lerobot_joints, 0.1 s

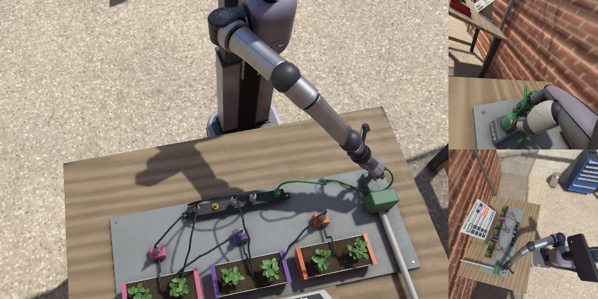R joints 101 -19 29 52 -33 -9 21, 589 212 917, -3 26 -97, 87 48 10, 7, tips 13 25 105, 20 42 106, 6 47 105, -8 34 53. Torso joints 831. Base. Camera 987 -450 2263, -42 13 -90, 30 95 0
{"j1.pos": 100.9, "j2.pos": -19.3, "j3.pos": 29.0, "j4.pos": 52.4, "j5.pos": -32.7, "j6.pos": -8.7, "j7.pos": 20.9, "grip.pos": 9, "thumb_x.pos": 13.1, "thumb_y.pos": 24.9, "thumb_z.pos": 105.0, "index_x.pos": 20.1, "index_y.pos": 42.5, "index_z.pos": 105.6, "middle_x.pos": 5.8, "middle_y.pos": 46.9, "middle_z.pos": 105.4, "ring_x.pos": -8.4, "ring_y.pos": 33.8, "ring_z.pos": 53.3, "t1.pos": 830.9, "forward.pos": 0.0, "left.pos": 0.0, "turn_left.pos": 0.0}

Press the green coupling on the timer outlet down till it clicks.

{"j1.pos": 103.0, "j2.pos": -19.1, "j3.pos": 29.0, "j4.pos": 55.1, "j5.pos": -32.3, "j6.pos": -8.6, "j7.pos": 21.4, "grip.pos": 0, "thumb_x.pos": 13.6, "thumb_y.pos": 35.2, "thumb_z.pos": 102.8, "index_x.pos": 18.7, "index_y.pos": 38.0, "index_z.pos": 103.9, "middle_x.pos": 5.3, "middle_y.pos": 42.2, "middle_z.pos": 103.7, "ring_x.pos": -8.4, "ring_y.pos": 33.8, "ring_z.pos": 53.2, "t1.pos": 830.2, "forward.pos": 0.0, "left.pos": 0.0, "turn_left.pos": 0.0}
